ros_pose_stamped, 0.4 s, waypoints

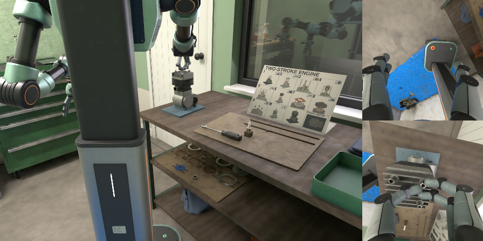R 671 -230 239, 0 0 -100, 82 -57 0, 0, tips 0 -9 130, 12 11 131, -12 -1 127. L 277 254 132, 0 0 -100, 0 -100 0, 126, tips 0 75 145, 12 -74 147, -12 -74 147. Base. Camera -784 -250 540, 92 3 -40, 2 -100 -2
right_pose: {position: {x: 0.6705, y: -0.2296, z: 0.2392}, orientation: {x: 0.885, y: 0.465, z: 0.001, w: 0.000}}
right_gripper: {position: 0.0000}
right_thumb: {thumb_x: 0.0000, thumb_y: -0.0093, thumb_z: 0.1297}
right_index: {index_x: 0.0115, index_y: 0.0115, index_z: 0.1314}
right_middle: {middle_x: -0.0115, middle_y: -0.0014, middle_z: 0.1265}
left_pose: {position: {x: 0.2766, y: 0.2542, z: 0.1316}, orientation: {x: 1.000, y: -0.001, z: -0.001, w: 0.002}}
left_gripper: {position: 0.1261}
left_thumb: {thumb_x: 0.0000, thumb_y: 0.0751, thumb_z: 0.1455}
left_index: {index_x: 0.0115, index_y: -0.0741, index_z: 0.1465}
left_middle: {middle_x: -0.0115, middle_y: -0.0741, middle_z: 0.1465}
base: {forward: 0.0000, left: 0.0000, turn_left: 0.000}

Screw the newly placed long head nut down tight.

right_pose: {position: {x: 0.6709, y: -0.2242, z: 0.2400}, orientation: {x: 1.000, y: 0.007, z: 0.005, w: 0.001}}
right_thumb: {thumb_x: 0.0000, thumb_y: 0.0092, thumb_z: 0.1155}
right_index: {index_x: 0.0115, index_y: -0.0089, index_z: 0.1191}
right_middle: {middle_x: -0.0115, middle_y: -0.0078, middle_z: 0.1214}
left_pose: {position: {x: 0.2771, y: 0.2539, z: 0.1317}, orientation: {x: 1.000, y: -0.001, z: -0.001, w: 0.003}}
base: {forward: 0.0001, left: 0.0000, turn_left: 0.000}
